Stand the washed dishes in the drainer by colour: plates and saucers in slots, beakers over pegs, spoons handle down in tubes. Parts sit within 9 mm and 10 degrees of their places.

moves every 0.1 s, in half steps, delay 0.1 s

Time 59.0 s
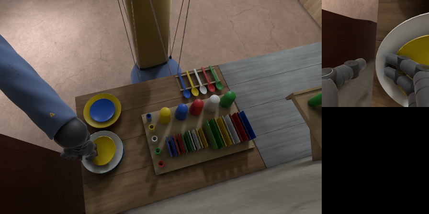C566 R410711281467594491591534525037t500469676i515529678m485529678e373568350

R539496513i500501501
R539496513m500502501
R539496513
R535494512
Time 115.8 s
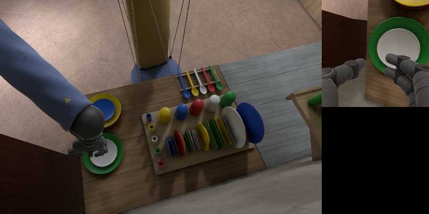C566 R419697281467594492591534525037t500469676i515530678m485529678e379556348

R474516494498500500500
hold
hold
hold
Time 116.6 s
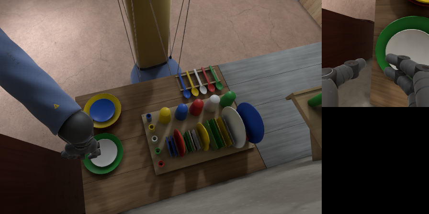C566 R415700280467594491591534525037t500469676i515530678m485529678e377558349

hold
hold
hold
R486520503e492536501
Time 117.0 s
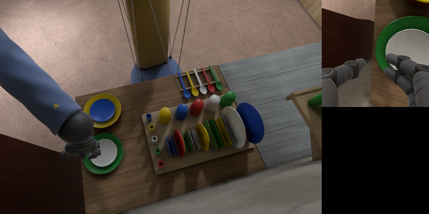C566 R415699279467594491591534525037t500469676i515530678m485529678e377558349

R468546502e484556505
R456570505e482564507
R460572501
R472560504
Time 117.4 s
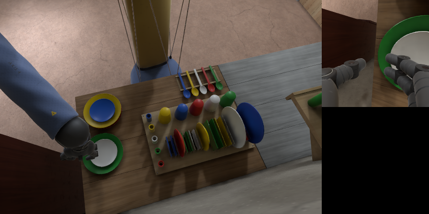C566 R407713279467594491591534525037t500469676i515530678m485529678e373568350

R492540503e496550504
R506526504
R512520507
R527510510
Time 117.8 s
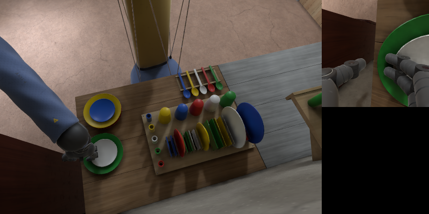C566 R407720280467594491591534525037t500469676i515529678m485529678e373575351

R537502513
R541498513
R541496513
R541496513m500501500
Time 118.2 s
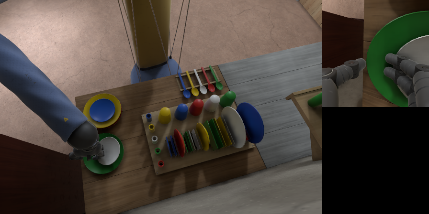C566 R415721282467594491591534525037t500469676i515529678m485529678e377576349

R537494512
R525476510e513490493
R521458509
R549458515
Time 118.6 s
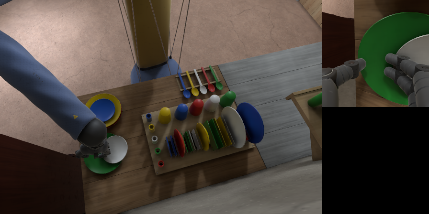C566 R421717284467594491591534525038t500469676i515529678m485530678e379574347

R585470524502500498500e548484477
R608482531502500496500e562488472
R614484532e566498472
R610486531500500496500e562506476
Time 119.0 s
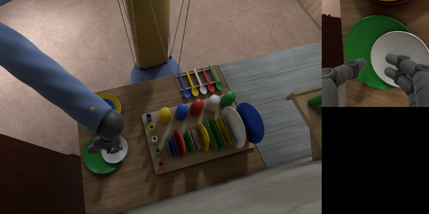C566 R441712289469595491591532525038t500469676i515529678m485530678e390571343

R600488531502500496500e555508480
R577486523e545502485
R551494517502500498500e531508490
R526492508e516504495
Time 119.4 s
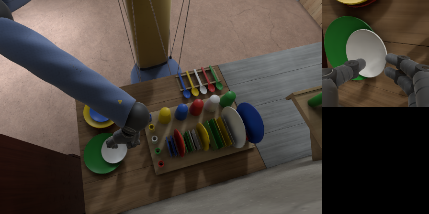C566 R458711294471595492592530526038t500469676i515529678m485530678e399571339

Re506506498
hold
hold
hold
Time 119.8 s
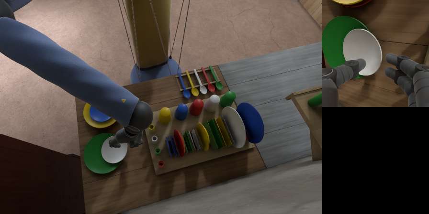C566 R459711294471595492592530526038t500469676i515529678m485530678e400571339

hold
R500518502t500504500i500495500m500495500
R496538504
R490546503t500504500i500495500m500495500
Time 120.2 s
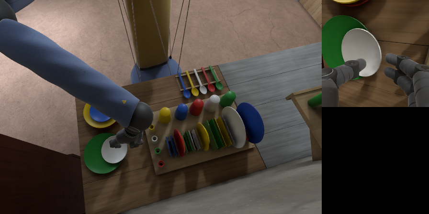C566 R458715294471595493592530526032t500472676i515526678m485527678e401574339

R490536499498500498500t500504500i500495500m500495500
R494520502t500504501i500495500m500495500
Rt500504501i500495500m500495500
R502496502t500504500i500495500m500495500
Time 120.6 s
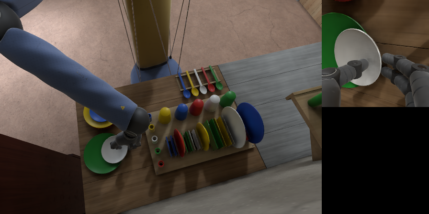C566 R457721294472596492592529526022t500477677i515521678m485521678e400577339

Rt500506500i500495500m500495500
Rt500506500i500495500m500495500
Rt500505500i500495500m500495500
Rt500506500i500494500m500495500
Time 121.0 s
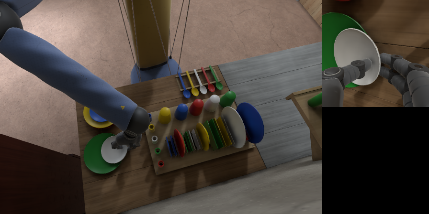C566 R457721294472596492592529526010t500483677i515515678m485516678e400577339

Rt500506500i500494500m500495500
Rt500506500i500494500m500495500
Rt500503499i500497499m500498499
Rt500508496i500494497m500494497
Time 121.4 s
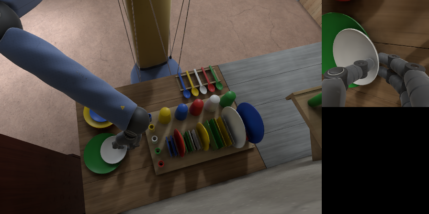C566 R457721294472596492592529526003t500486678i515512679m485513679e400577339

Rt500513493i500490495m500490495
Rt500514493i500489495m500489495
Rt500514494
R500494502m500490496
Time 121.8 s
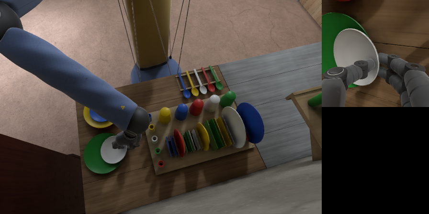C566 R457721294472596492592529526001t500488676i515511678m485511678e400577339

R494476502503500492500
R488454499505500484500
R482438499505502480500e430470523
R490432503503500480500e432466526
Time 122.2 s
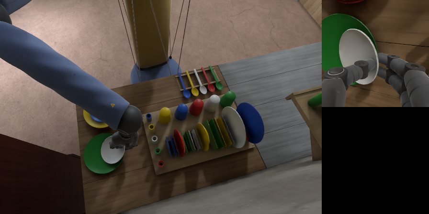C566 R455713293480598494594521526000t500488676i515509677m485510677e390572343

R517418517501498478500e436464526
R546406535502498476500
R567400549500498472500
R577402553500496466500m500494498
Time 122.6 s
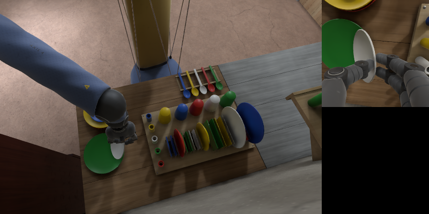C566 R463695299497600494596504527000t500488677i515508677m485509676e376564349

R582404556499494460500e431488541
R584410556499496458500e429492543
R588414556501496456500e435502542
R593416554501494456500e443510538
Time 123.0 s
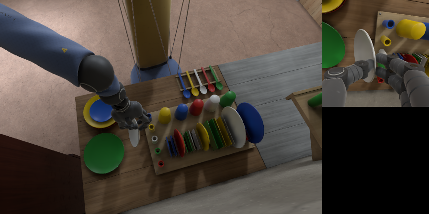C566 R481676310526596494592477531000t500488677i515508677m485509677e363562357

R597424555501494458500e456518531
R603428553499496458500e466518526
R609434549501496462500e485516509
R615440546500496468500e507514492
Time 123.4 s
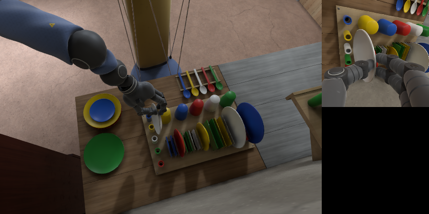C566 R502661321551586495582453534000t500488677i515508677m485509677e357564361

R624454536499496478500
R628482529501498488500
R616518502e584522445
R594552480t500514493i500493498e581532453
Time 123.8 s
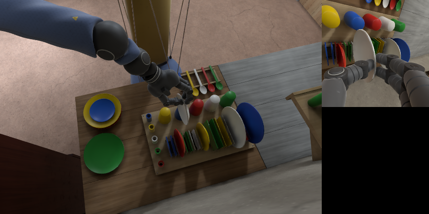C566 R528657326559580496576446535000t500488677i515508677m485509677e372566351

R556562472e554536472
R526546474e525530488
R505524486e508518497
hold
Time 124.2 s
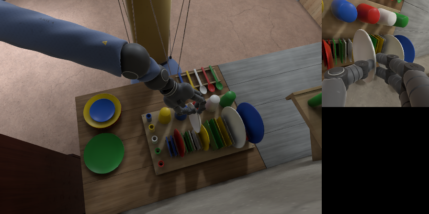C566 R535668320560580496576445535000t500488676i515508677m485509677e380571347

R500498502
hold
hold
hold
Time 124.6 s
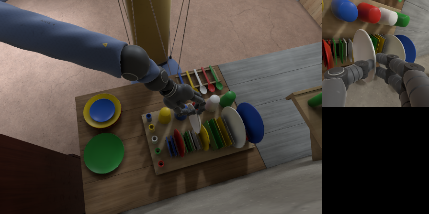C566 R535668320560580496576445535000t500488676i515508677m485509677e380571347

hold
hold
hold
R509522485500502500500i500494498m500495499
R516546467t500512494m500496499
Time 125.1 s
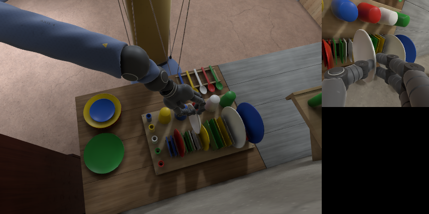C566 R536669319560580495576445535000t500488676i515508677m485509677e381572347

R521560457502502502500i500495498
R521554457502504502500t500511495m500496499e535526486
R514546471i500496499e529524490
R507536484t500510495e516522495
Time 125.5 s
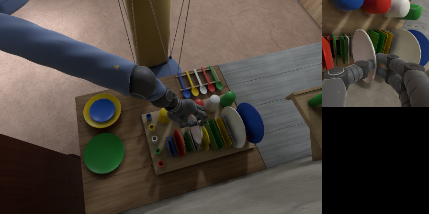C566 R539682310559581496577446533000t500488676i515509677m485510677e388578344

R501526490m500496499e508520499
R501522492e506512498
R503518492498502506500e518504493
R504518494495504514500t500509496
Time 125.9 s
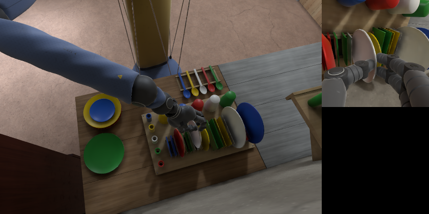C566 R539687308558581495578447533000t500489676i515509678m485511678e390580343

R506516494493506518500
R508516495493506522500
R510516495495506522500
R510514497495504522500
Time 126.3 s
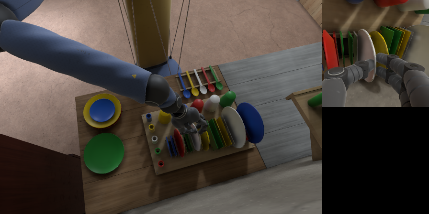C566 R541692306546588489586459531000t500489676i515509678m485510678e401578339

R506512498495504516500
R504508498
hold
R502498502500500502500
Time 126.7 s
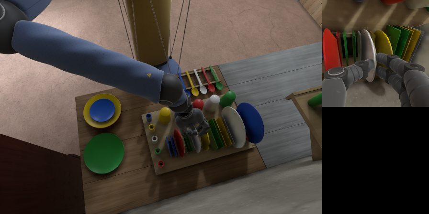C566 R541694305540591487589466531000t500489676i515509678m485510678e406577338

hold
hold
hold
hold
Rt500505498i500498499m500498499
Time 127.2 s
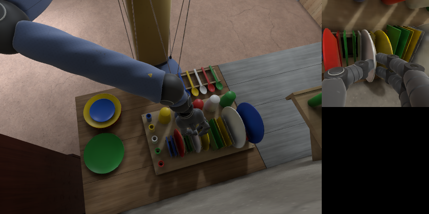C566 R541694305539591487589466531001t500487677i515510678m485511678e407577337

Rt500501500i500499500m500499500
Rt500499500i500502500m500502500
Rt500497500i500503500m500503500
Rt500496499i500504500m500504500
Rt500492499i500509500m500508500
Rt500485500i500516500m500516500
Rt500486500i500516500
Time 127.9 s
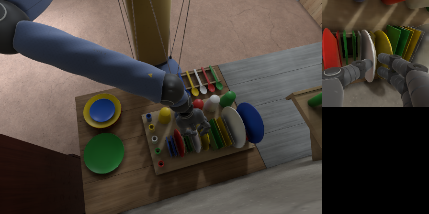C566 R541694305539591487589466531018t500478676i515519678m485519678e407577337

Rm500510500
Rt500496500i500509501m500507501
Ri500509501m500506501
Rm500506501
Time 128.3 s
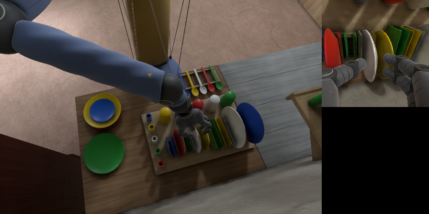C566 R541694305539591487589466531034t500469676i515526677m485527677e407577337

R500486506i500509502
R489460509i500509502m500506501e484478503
R469432508i500507502e465456508
R444412502500500502500i500499500m500499500
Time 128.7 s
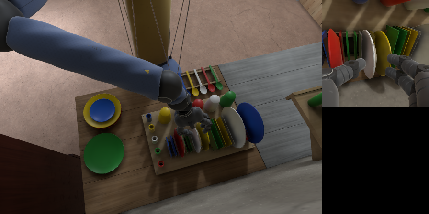C566 R538687306539591487589466531041t500469676i515534678m485533678e403572338

R416426496501500508500i500496500
R391464489503500516500m500497500
R377502482505502522500
R373524477506502528500i500498500e469478512
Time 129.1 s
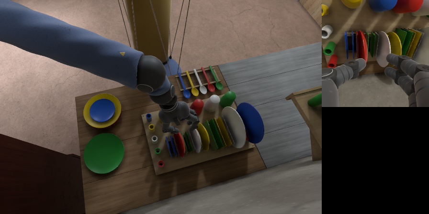C566 R516678303531594487592474530038t500469676i515531678m485530678e390565343

R375534478506502530500e490478505
R377540480508502533500e496486502
R375546482508502535500e504496498
R377550482506502534500e508502497
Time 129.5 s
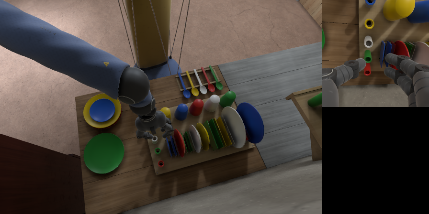C566 R489687298510599492596493528038t500469676i515529678m485530678e387561344

R379554482504502530500e508508497
R381560480504502528500
R385564482504502524500
R391572485503502520500
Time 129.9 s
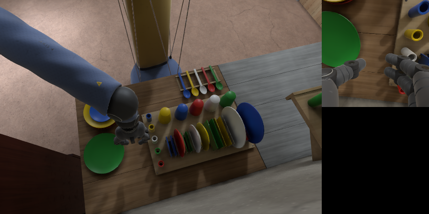C566 R464699294491600495596510527038t500469676i515529678m485530678e386564344

R411564488501500512500
R440554494500500506500e492526503
R470534498
R490512501
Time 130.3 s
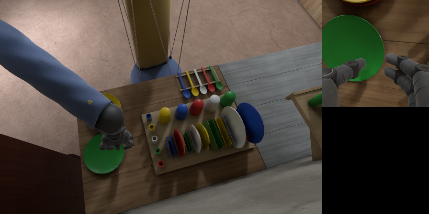C566 R450711291486599496595515526038t500469676i515529678m485530678e384569345

hold
hold
R502498502
R508508505t500504500i500494500m500495500
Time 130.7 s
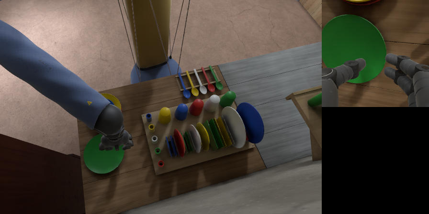C566 R450712291486599496595515526038t500469676i515529678m485530678e383569345

R522526507
R527542510t500504500i500494500m500495500
R521552509t500504500i500494500m500495500
R508550507t500504500i500494500m500495500
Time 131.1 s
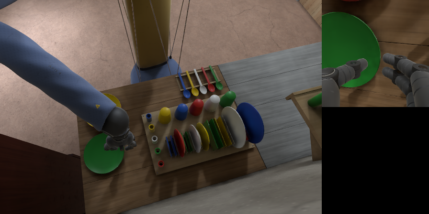C566 R454720293485599496595515526027t500474676i515523678m485524678e388574343

R496540502t500504501i500494500m500495500
R492524501t500504501i500494500m500495500e506514498
R494510502t500505500i500496500m500496500
Rt500506500i500496501m500497501
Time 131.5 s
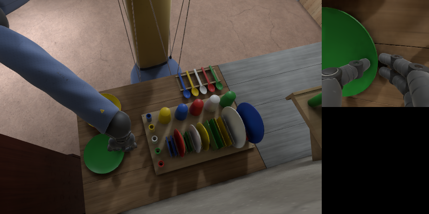C566 R454725292486599496595514526014t500479677i515514677m485517677e390577343

Rt500501500i500497501m500497501
Rt500499500i500501501m500497501
Rm500496500
Rm500496500
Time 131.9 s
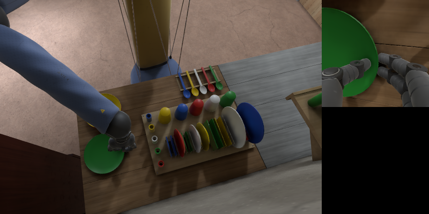C566 R454725292486599496595515526012t500479677i515513677m485513678e390577343

Rt500502499i500501500m500501500
R496508504t500507498i500497499m500498499
Rt500512496i500493498m500495498
Rt500514495i500490497m500491497
hold
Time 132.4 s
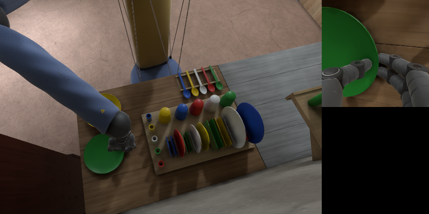C566 R453725292485599496595515526008t500482676i515512677m485512677e390577343

Rm500491497
R496496504
R492474501
R486446499500500498500
R478418497500500496500
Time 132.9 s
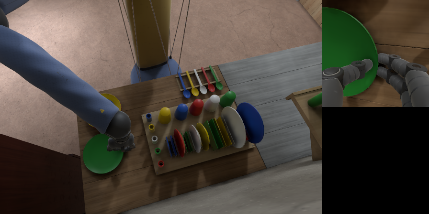C566 R452723292485599496595515526004t500484675i515511677m485511677e387574344

R464406494502500494500i500491496m500491496e446454523
R449400489503500492500e434452532
R433400484505500488500i500492497m500493497e419454543
R417400478505500482500m500494498e406460556
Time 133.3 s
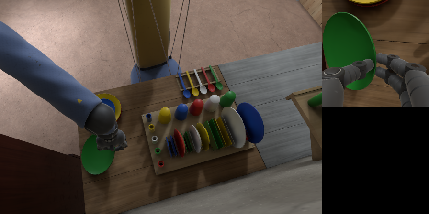C566 R443703290490599497596511527000t500485675i515508676m485508676e372564351

R442402492505500480500t500509497i500495499e416466555
R499402518503500482500
R559406542501498482500
R594418557499498482500t500510496i500494498
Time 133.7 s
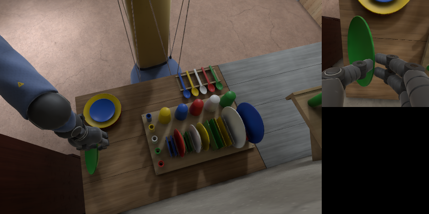C566 R437683290504600499596496527000t500486675i515507676m485507675e358557361

R608430563497498480500m500495499e483492513
R610436564498498476500e481494515
R610440563498496472500e481498515
R612444564498496472500e481506513
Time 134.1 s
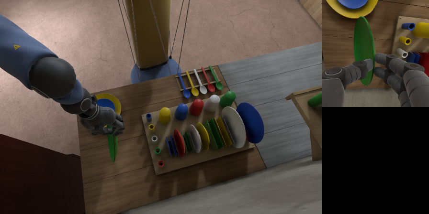C566 R459669303519598497594482529000t500486675i515507676m485507676e354555364

R614444564498496470500e489506509
R616450564498496470500e494512506
R618448562498496470500e496514502
R620450564498496472500e500514496
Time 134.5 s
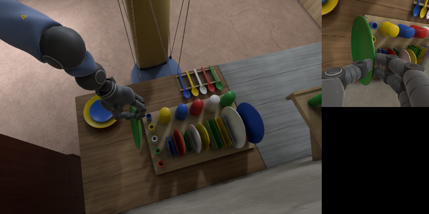C566 R482658316538592496588465532000t500486675i515507676m485507676e353556365

R620452562498498472500e511514491
R620454562498498474500e517512485
R622456560497498478500e532508474
R624460560497498482500e553504463
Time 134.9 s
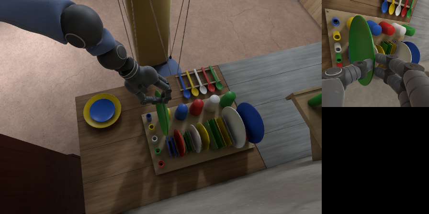C566 R507649328554584495580451534000t500486675i515507676m485507676e359557360

R629460557499498488500e573498451
R631464555e588490444
R631470551e606490441
R629482543500500498500e612490445
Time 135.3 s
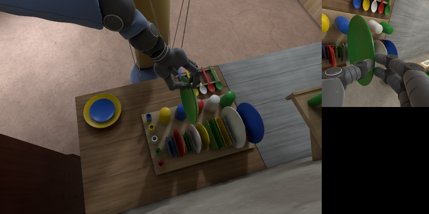C566 R534641339559581495576446535000t500486675i515507676m485507676e379554348

R609494525e595496458
R574512507e566512472
R538516495e531518486
hold
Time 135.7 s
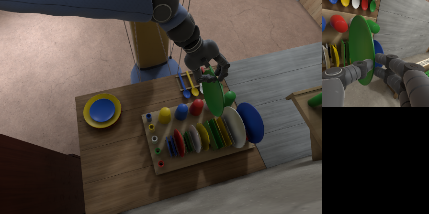C566 R554642343559581495576446535000t500486675i515507676m485507676e395554341

R500502500
Rt500511496i500493498m500494498
hold
hold
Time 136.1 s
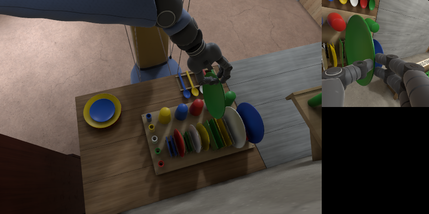C566 R554643342560580495576445535000t500486676i515507676m485507677e396554341

Ri500492497m500492497
hold
R502496504
hold
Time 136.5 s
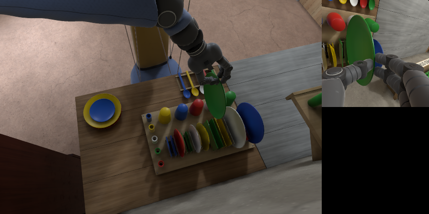C566 R554643342560580495576445535000t500486676i515507677m485506677e396554341

hold
hold
R509514479i500493497m500494497
R517532455500498498500t500509496
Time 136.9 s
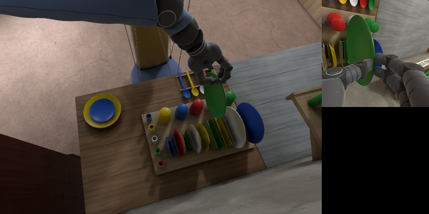C566 R555643341560580495576445535000t500486676i515507677m485506677e396555341

R522546439t500509497i500494498m500495498e513534493
R520546433498498498500t500508497e516530493
R520542437498498498500i500495498m500496498e518528493
R516540445
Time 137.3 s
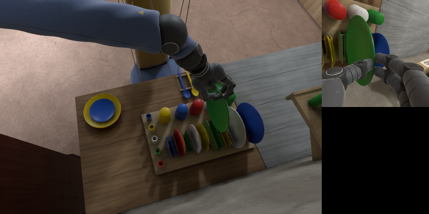C566 R559654327561579497575444537000t500486676i515507677m485507677e400561339

R513534463498500498500
R507534480t500507497
R503534486
R501534488498502502500
